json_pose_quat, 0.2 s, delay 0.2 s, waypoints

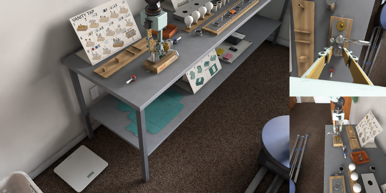R 846 491 915, 0 0 -100, -100 1 0, 45. Base. Camera -37 1519 1842, 50 -52 -69, -75 -66 -5
{"arm": {"position": [0.846, 0.491, 0.915], "rotation": [0.002, 0.705, -0.709, 0.001], "gripper": 0.045}, "base": [0.000, 0.000, 0.000]}

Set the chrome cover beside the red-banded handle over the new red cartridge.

{"arm": {"rotation": [0.001, 0.700, -0.714, -0.001], "gripper": 0.060}, "base": [0.000, 0.000, 0.001]}
